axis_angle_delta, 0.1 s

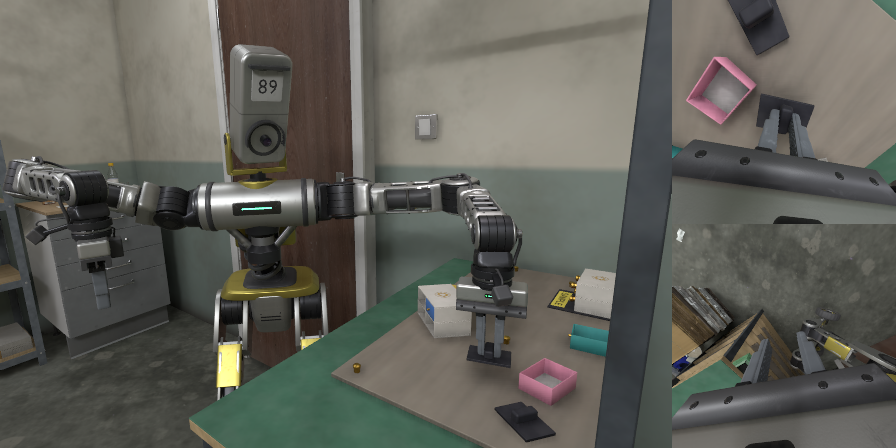R 349 -270 154, 0 0 -100, -89 -45 0, 36. L 469 433 62, 1 1 -100, -49 -87 -1, 15. Base. Camera 1082 121 434, -97 7 -21, 8 100 -3

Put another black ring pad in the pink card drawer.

left position: 1.8 2.5 3.7; rotation: 0.14 -0.08 0.99 16.4; gripper: 1.2
base: 0.0 0.0 0.0
